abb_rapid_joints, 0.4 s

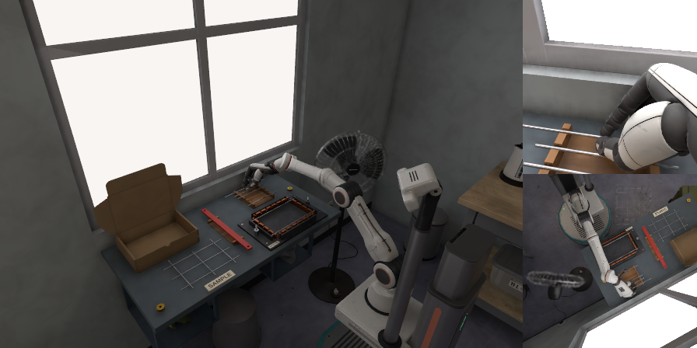R joints 6 45 54 33 45 -25, 929 67 32, 19 55 -82, 98 -13 14, 0, tips 22 56 176, 23 77 178, 9 61 102, -14 57 91, -30 56 82. Torso joints 292. Base. Camera -381 1093 1101, 65 -56 -51, -66 -75 0
MoveAbsJ [6.1,45.4,53.8,32.5,44.7,-25.1], vmax, fine, tool0;
g_MoveTo 0.0;
Set_thumb [22.3,55.9,175.8];
Set_index [23.2,76.8,177.8];
Set_middle [8.8,61.5,101.8];
Set_ring [-13.9,56.8,90.7];
Set_little [-29.9,55.7,81.8];
Set_torso [292.5];
Set_base [0.0,0.0,0.0];

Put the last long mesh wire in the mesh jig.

MoveAbsJ [6.1,45.0,54.0,32.3,44.8,-25.1], vmax, fine, tool0;
Set_thumb [22.4,60.2,174.8];
Set_index [24.5,70.7,175.9];
Set_middle [8.8,61.5,95.2];
Set_ring [-13.8,57.6,84.3];
Set_little [-28.9,56.7,77.1];
